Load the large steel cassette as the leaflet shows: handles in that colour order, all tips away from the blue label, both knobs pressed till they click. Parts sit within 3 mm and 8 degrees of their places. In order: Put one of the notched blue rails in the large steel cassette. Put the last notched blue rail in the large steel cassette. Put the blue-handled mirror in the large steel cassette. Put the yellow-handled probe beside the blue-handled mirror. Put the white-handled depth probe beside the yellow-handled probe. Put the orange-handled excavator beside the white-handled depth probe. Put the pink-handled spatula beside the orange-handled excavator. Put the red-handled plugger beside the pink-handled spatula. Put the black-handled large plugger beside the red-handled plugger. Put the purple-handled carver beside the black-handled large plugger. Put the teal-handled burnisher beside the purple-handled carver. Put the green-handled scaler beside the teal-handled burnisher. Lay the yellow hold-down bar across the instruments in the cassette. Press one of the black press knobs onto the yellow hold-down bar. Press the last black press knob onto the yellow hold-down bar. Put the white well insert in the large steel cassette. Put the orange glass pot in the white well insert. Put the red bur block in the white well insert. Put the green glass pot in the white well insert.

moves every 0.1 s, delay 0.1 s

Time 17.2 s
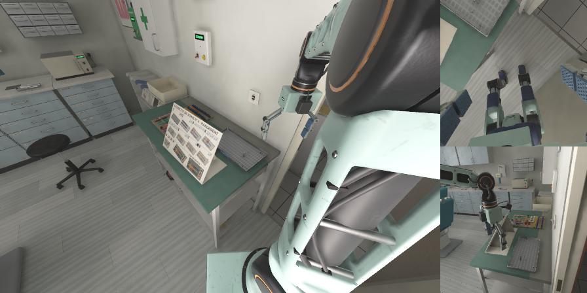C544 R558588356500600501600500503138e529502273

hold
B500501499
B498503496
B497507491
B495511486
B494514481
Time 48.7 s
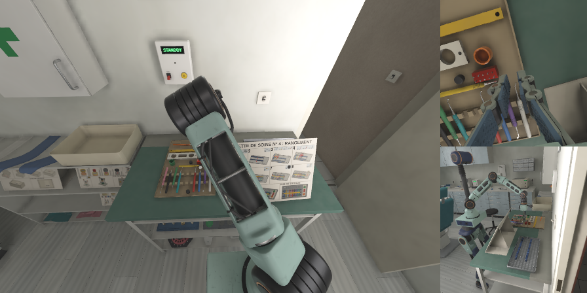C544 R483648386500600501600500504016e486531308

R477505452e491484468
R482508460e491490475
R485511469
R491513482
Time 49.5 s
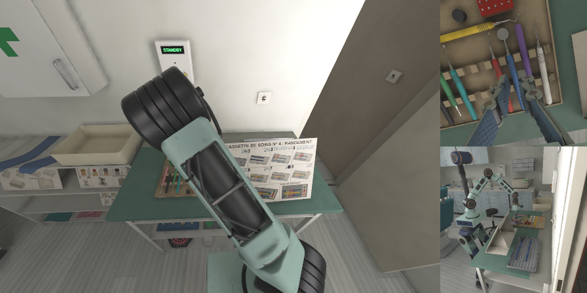C544 R471655364500600501600500504016e481527297

hold
R500504500
R501509500500501500500
R501513500
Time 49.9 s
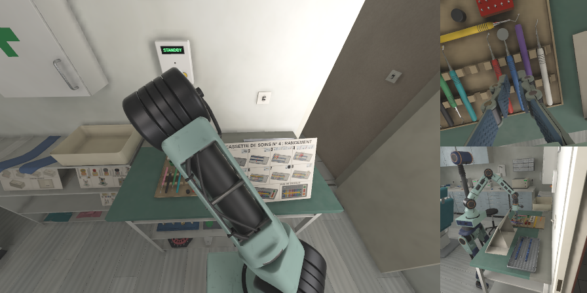C544 R472656364500600500600500503016e480528298

R500515500
R500512501
R500509500
hold
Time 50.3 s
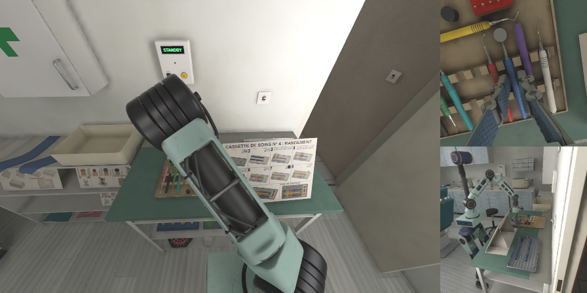C544 R472662364500600500600500503016e479531300

R500501500
hold
R500500500500500500491
R500500500
hold
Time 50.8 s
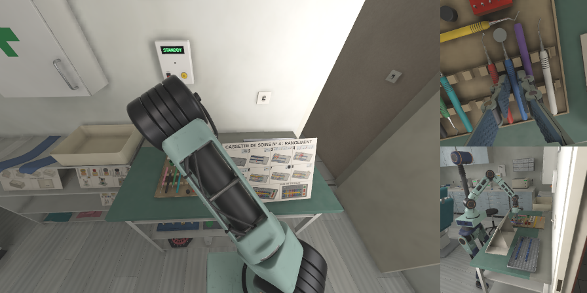C544 R472662364500600500600500503010e479531300

hold
hold
R500500500500500500496
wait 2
R500493500
R500484501
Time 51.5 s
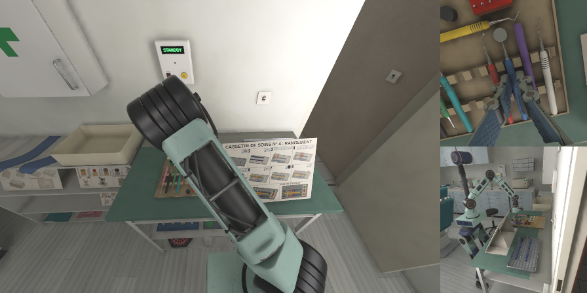C544 R472661364500600500600500503010e479530300

R502473504
R505468509
R511467523
R517472537e507504514
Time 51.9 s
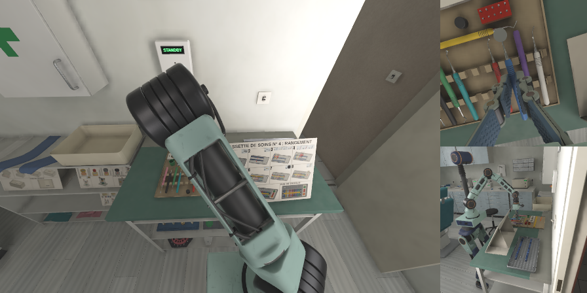C544 R473650367499600501600500503010e482526297

R522480548
R525489552
R529496552
R533499550501500500500
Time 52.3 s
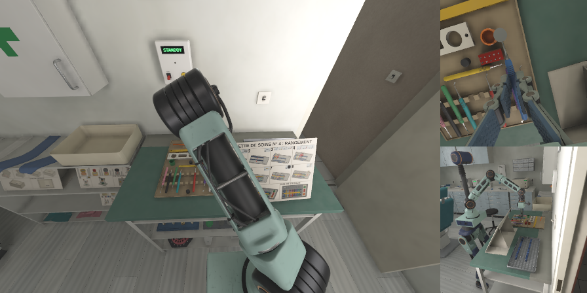C544 R483642387500600500600500503010e486530307

R538499544
R544499538
R549500532
R552501526e523512521
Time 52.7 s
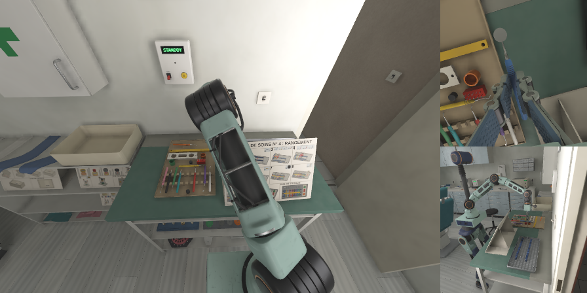C544 R503642407500600500600500503010e497541324

R555501520e523510517
R557502515
R558504512
R557506511
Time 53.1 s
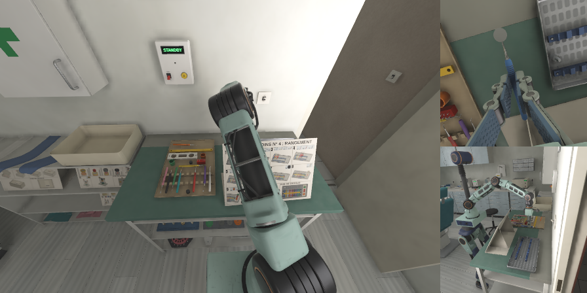C544 R528643414500600500600500503010e509545332

R552511510
R545515508
R532520506
R520524504
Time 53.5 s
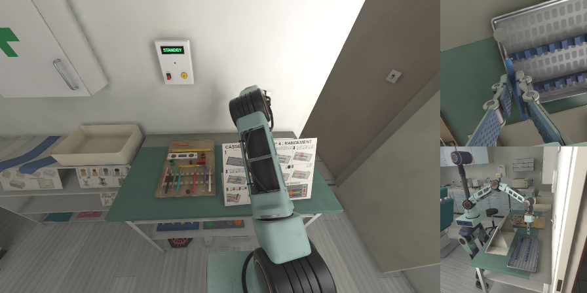C544 R546648417500600500600500503010e519550337

R508522502
R502516500
R500508500
hold
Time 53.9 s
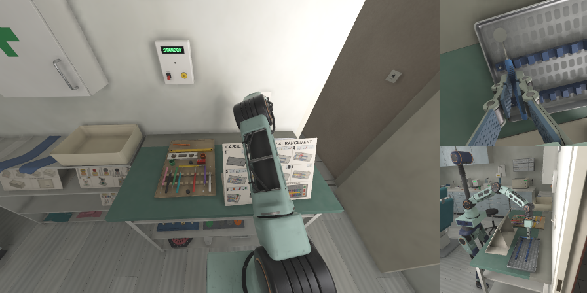C544 R550657418500600501600500503010e522555340

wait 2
R500503500
R500506499
R500508499
R500508500
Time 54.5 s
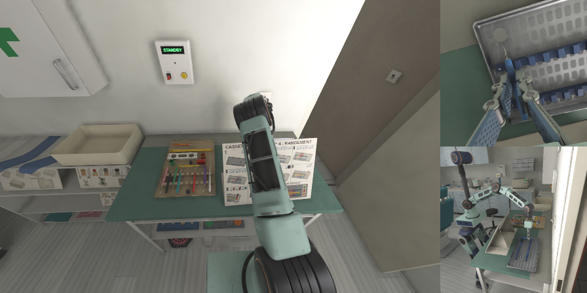C544 R550659417500600501600500503010e522556340

R500507500e496504500
R500505500501500500510
R500503500501500500503
R500501500500500500500
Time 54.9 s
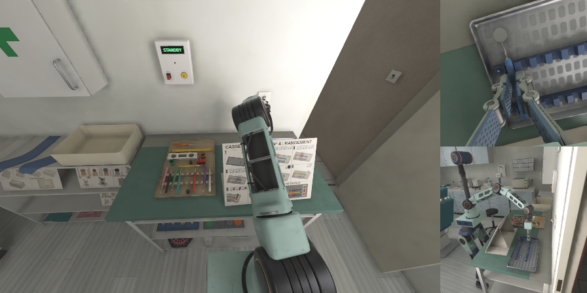C544 R550661417500600501600500503013e521557340

hold
hold
hold
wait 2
R500491500
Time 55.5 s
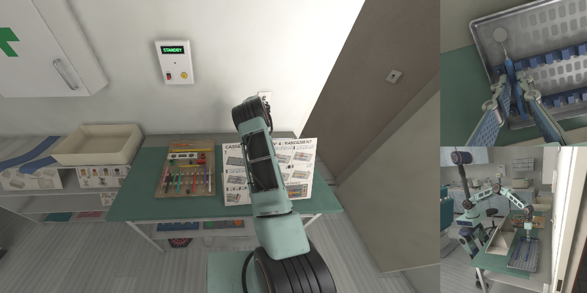C544 R550661417500600501600500503013e521557341

R499482500
R491472497
R480469493500502500500
R463471488500508500500
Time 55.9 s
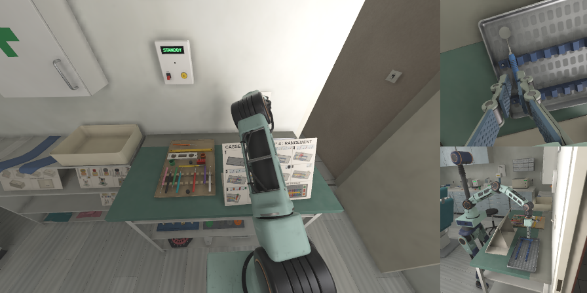C544 R545651416500600502600500502013e518550337

R450479483499516500500
R441487481499523500500e459484479
R439493480499528500500e456490478
R440497480499531500500
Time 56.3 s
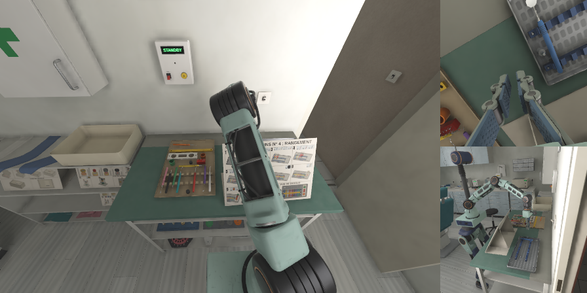C544 R522644409500600501596501471013e502542328

R440500480499533500500
R441500481500534500500
R441500481500535500500
R441500481499535500500
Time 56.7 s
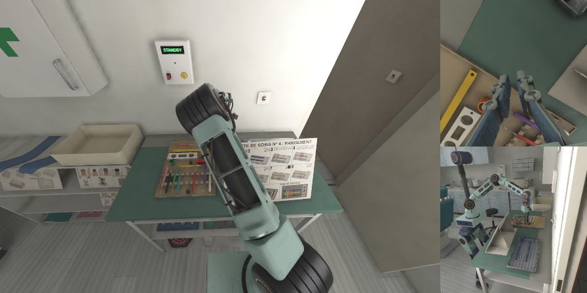C544 R496644400500600502569501428013e486541318

R441501480499534500500e466509478
R440502481500532500500e467510477
R440503480500530500500e470511478
R442507481500527500500e473513481
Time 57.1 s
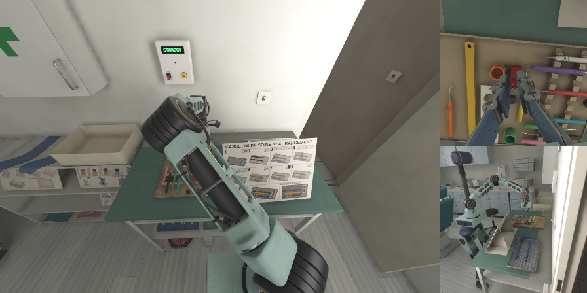C544 R470645392501600501528501404013e472545308

R447511483500522500500e477515484
R458517487500515501500e482516490
R472520491500509501500
R485520495
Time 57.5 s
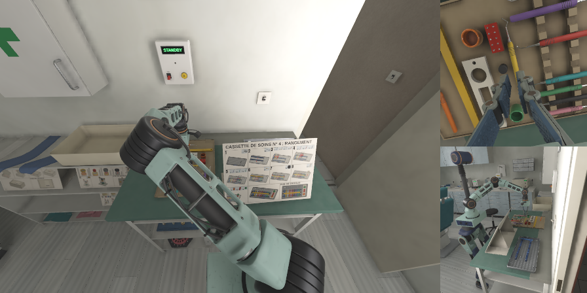C544 R453650386501600501505501400013e465550304

R495517499
R500510500
hold
R500500500
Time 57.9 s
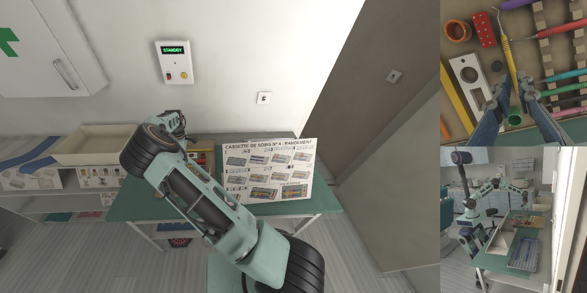C544 R450656385501600501503501400013e463554304

hold
R500501501
R500505500
R500509500
R501513500500501500500
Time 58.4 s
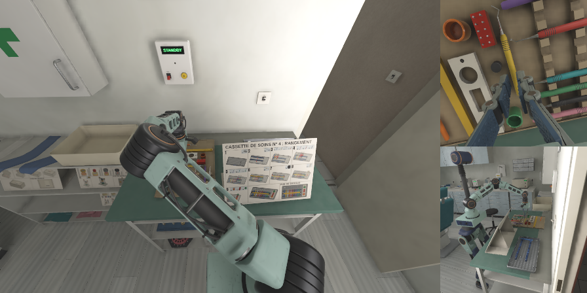C544 R450658386500600501503501400013e463555304

R501514500
R500513500
R499510500
hold
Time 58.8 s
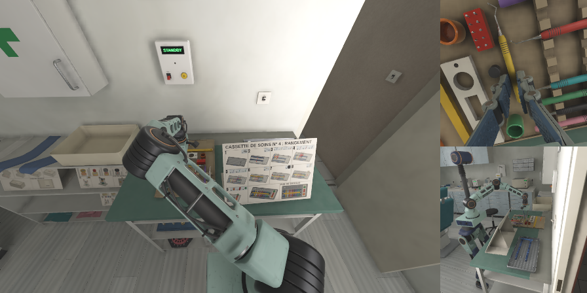C544 R450664386501600500502500400013e462558305

R500501500
R500500500500500500495
hold
hold
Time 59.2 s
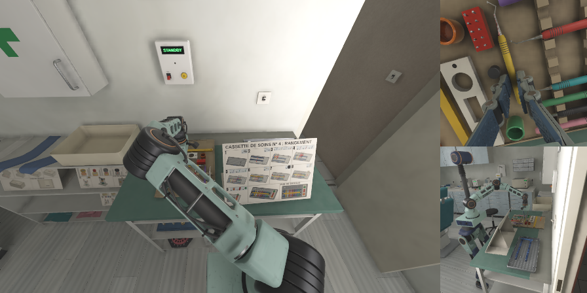C544 R450664386501600500502500400010e462558305

hold
hold
R500499500500500500497
hold
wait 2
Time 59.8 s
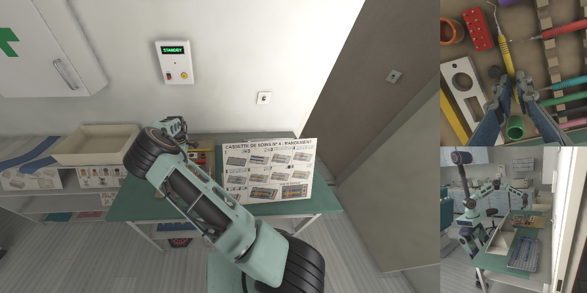C544 R450664386501600500502500400010e462558305

R500493500
R501483500
R505472500
R511466502500498500500e507482495
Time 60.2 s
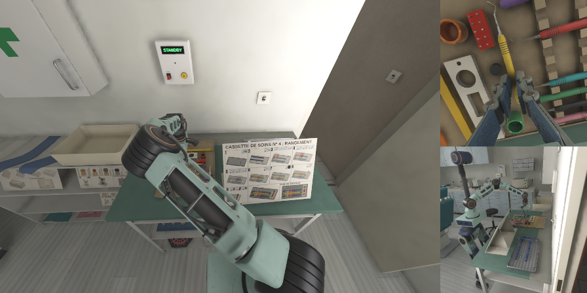C544 R451657386501600501502501400010e463554304

R526466506500493500500e512480500
R543473510499486500500e519479506
R555483513499480500500e524480513
R559493513499477500500e525484516
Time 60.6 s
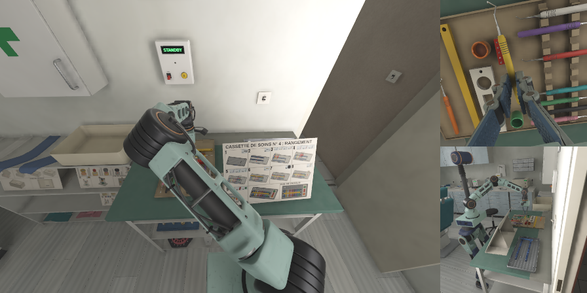C544 R467645389500600501521501402010e470545306

R560499513500474500500e527487518
R560500513500472500500e528489519
R560499514500470500500
R559500514500469499500
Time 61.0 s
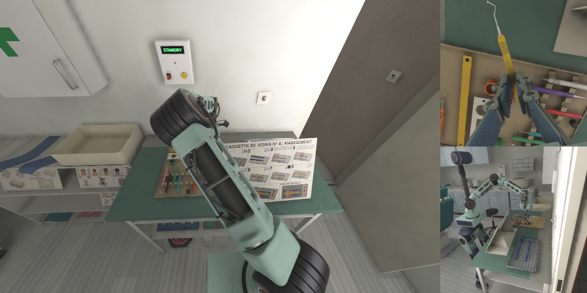C544 R493645395500600500558501419010e483540314

R560500513500468499500
R559500513500468500500
R559499514500469500500
R560500514500470500500e534502518
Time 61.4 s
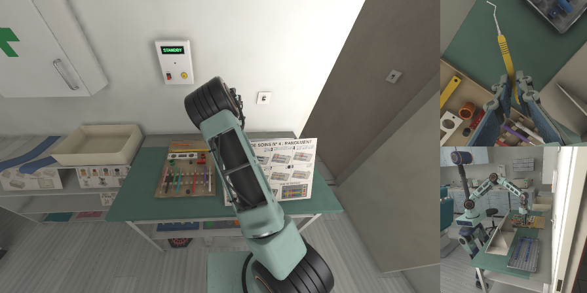C544 R519645401500600500589500455010e499538323

R559500513500472500500e534505517
R559501513501474500500e536506517
R556505513501478500500
R550511511500482499500
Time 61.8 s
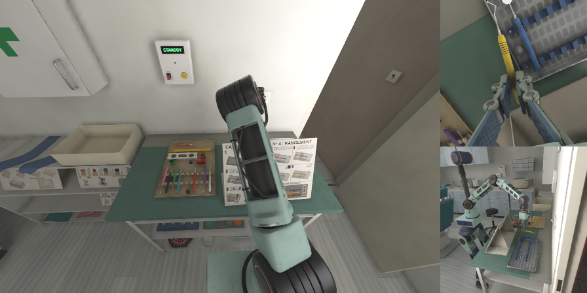C544 R545646406500600501600500492010e515541331

R535519508500489499500
R522523505501494500500
R510522503
R503517501
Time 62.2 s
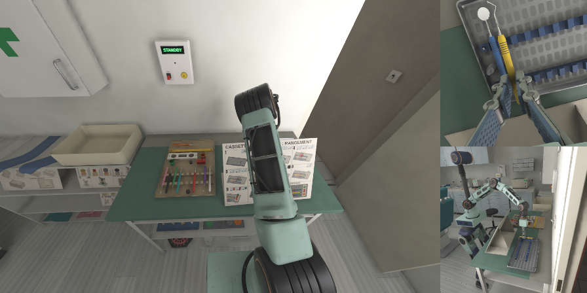C544 R556654408500600500600500503010e522546335

R499509500
hold
hold
hold
hold
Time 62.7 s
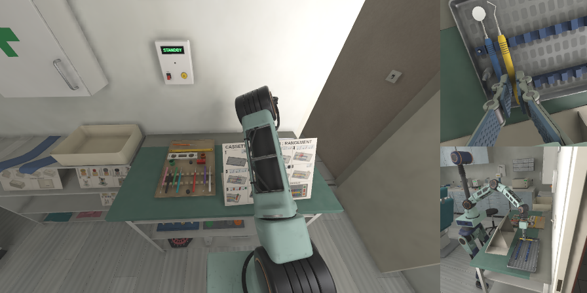C544 R556657409500600501600500503010e522548336

R501503500
R501506501500499499500
R501507501
R500507501
R500506500
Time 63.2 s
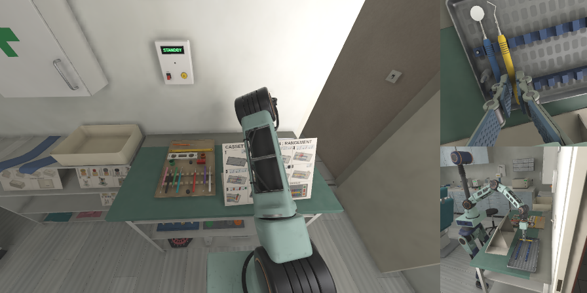C544 R556659409501600501600499504010e522549337

R500505500500500501503
hold
R501501500500500500500
R500500500
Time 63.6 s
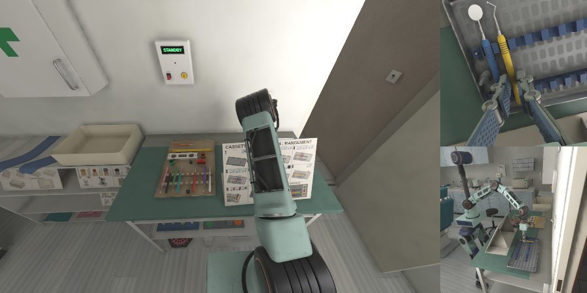C544 R556661409500600501600500504013e523550338

hold
hold
R500492500
R498484500
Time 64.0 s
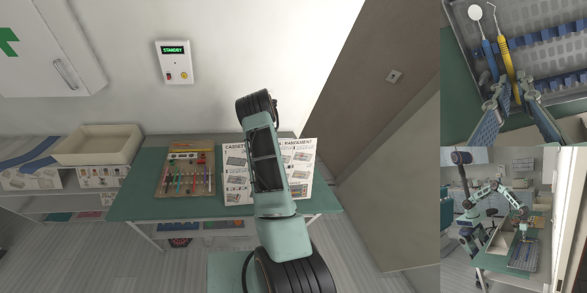C544 R556661409500600501600500504013e523549337

R491475500
R480471500
R463474500e477487489
R450481500500500500503e471491489
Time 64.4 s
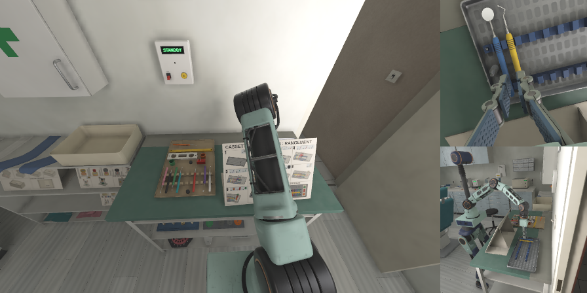C544 R550650409500600501600500504013e517543333

R442488501
R440493500
R439496500499500500500
R438497499
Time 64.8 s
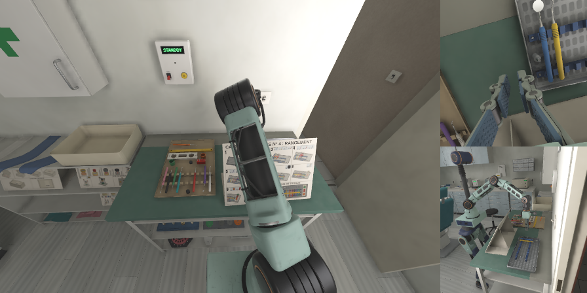C544 R525645409500600501600500504016e505542328

R440499495
R440499491e471501487
R442499484e470498482
R445499475
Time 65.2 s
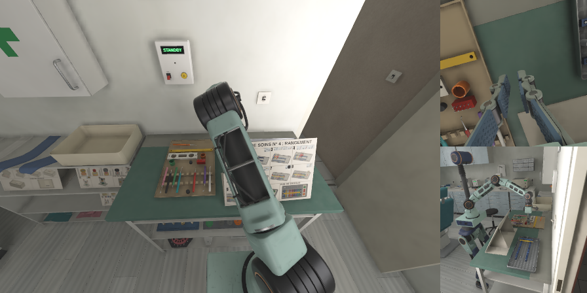C544 R499645407500600501600500504016e493542323

R454499464
R464499454
R479501447
R491502443
